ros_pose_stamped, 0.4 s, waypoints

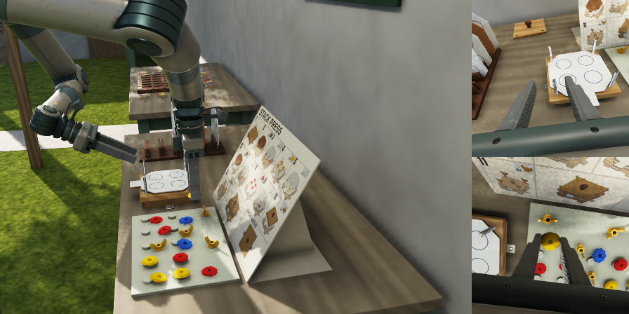R 551 -111 86, 0 0 -100, 0 -100 0, 32. L 395 137 109, 87 -1 -49, -1 -100 0, 52. Base. Camera 451 -1146 596, 19 91 -37, 98 -21 -2
right_pose: {position: {x: 0.5510, y: -0.1107, z: 0.0864}, orientation: {x: -1.000, y: 0.000, z: -0.001, w: 0.000}}
right_gripper: {position: 0.0325}
left_pose: {position: {x: 0.3954, y: 0.1365, z: 0.1094}, orientation: {x: 0.864, y: -0.003, z: 0.504, w: 0.003}}
left_gripper: {position: 0.0520}
base: {forward: 0.0000, left: 0.0000, turn_left: 0.000}

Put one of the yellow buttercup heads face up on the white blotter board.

right_pose: {position: {x: 0.5237, y: 0.0548, z: 0.1131}, orientation: {x: -1.000, y: 0.000, z: -0.001, w: 0.001}}
right_gripper: {position: 0.0304}
left_pose: {position: {x: 0.4660, y: 0.2791, z: 0.1541}, orientation: {x: 0.962, y: -0.003, z: 0.274, w: 0.000}}
